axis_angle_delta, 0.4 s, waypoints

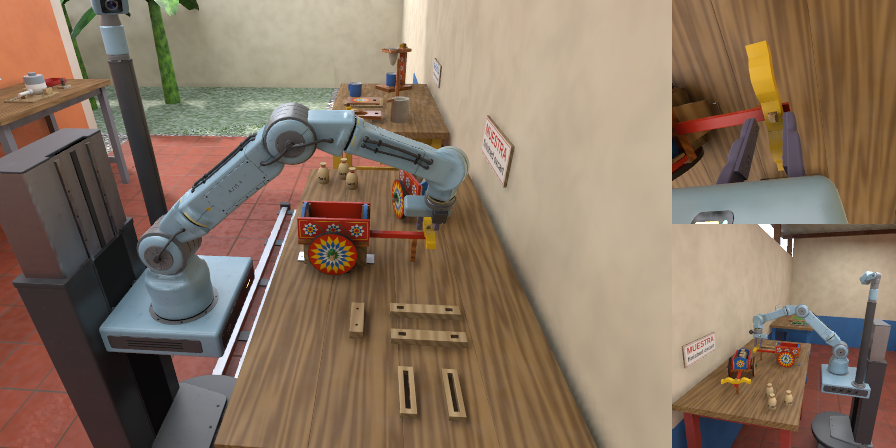R 680 110 115, 1 38 -93, 100 0 0, 29. Base. Camera 520 -808 637, -8 86 -50, 100 8 -1

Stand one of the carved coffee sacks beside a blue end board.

position: -2.3 3.8 5.0
